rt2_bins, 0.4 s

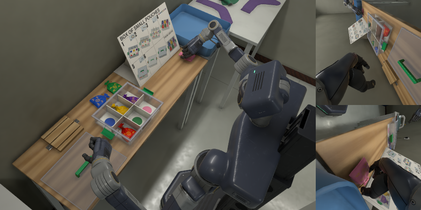R 559 -522 20, 65 -1 -76, -13 98 -12, 32, tips 15 15 124, 15 79 125, 6 44 74, -10 40 65, -21 39 60. L 495 358 192, 81 8 -58, -10 100 0, 24, tips 15 -20 124, 15 -74 126, 6 -43 74, -10 -40 66, -21 -39 60. Base. Camera 97 636 1086, 28 -54 -79, -83 -55 9

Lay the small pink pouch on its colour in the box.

0 128 128 124 128 128 128 181 127 132 129 127 125 129 128 128 128 128 128 128 128 128 128 128 128 128 128 128 128 191 128 128 128 128 128 128 128 128 128 128 128 128 128 128 128 128 128 128
